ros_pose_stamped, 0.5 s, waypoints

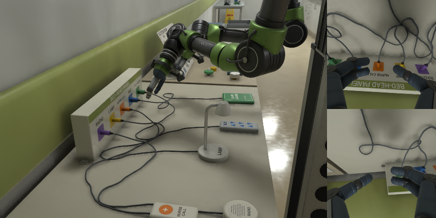R 460 -286 143, 54 0 -84, 0 100 0, 36, tips 0 -27 129, 12 26 130, -12 26 131. L 493 11 138, 44 -2 -90, 4 100 0, 46, tips 0 32 130, 12 -31 131, -12 -31 130. Base. Camera 205 1013 523, 21 -90 -39, -98 -22 -3
right_pose: {position: {x: 0.4600, y: -0.2857, z: 0.1431}, orientation: {x: 0.000, y: 0.959, z: 0.000, w: 0.284}}
right_gripper: {position: 0.0358}
right_thumb: {thumb_x: 0.0000, thumb_y: -0.0267, thumb_z: 0.1292}
right_index: {index_x: 0.0115, index_y: 0.0262, index_z: 0.1305}
right_middle: {middle_x: -0.0115, middle_y: 0.0261, middle_z: 0.1308}
left_pose: {position: {x: 0.4928, y: 0.0108, z: 0.1379}, orientation: {x: 0.019, y: 0.974, z: -0.005, w: 0.228}}
left_gripper: {position: 0.0457}
left_thumb: {thumb_x: 0.0000, thumb_y: 0.0318, thumb_z: 0.1297}
left_index: {index_x: 0.0115, index_y: -0.0311, index_z: 0.1307}
left_middle: {middle_x: -0.0115, middle_y: -0.0309, middle_z: 0.1305}
base: {forward: 0.0000, left: 0.0000, turn_left: 0.000}

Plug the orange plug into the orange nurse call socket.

right_pose: {position: {x: 0.4600, y: -0.2855, z: 0.1433}, orientation: {x: 0.000, y: 0.959, z: 0.000, w: 0.284}}
right_gripper: {position: 0.0362}
right_thumb: {thumb_x: 0.0000, thumb_y: -0.0267, thumb_z: 0.1290}
right_index: {index_x: 0.0115, index_y: 0.0262, index_z: 0.1304}
right_middle: {middle_x: -0.0115, middle_y: 0.0264, middle_z: 0.1307}
left_pose: {position: {x: 0.4622, y: 0.0158, z: 0.1445}, orientation: {x: 0.002, y: 0.958, z: -0.002, w: 0.286}}
left_gripper: {position: 0.0460}
left_thumb: {thumb_x: 0.0000, thumb_y: 0.0316, thumb_z: 0.1296}
left_index: {index_x: 0.0115, index_y: -0.0313, index_z: 0.1308}
left_middle: {middle_x: -0.0115, middle_y: -0.0308, middle_z: 0.1304}
base: {forward: 0.0001, left: 0.0000, turn_left: 0.000}
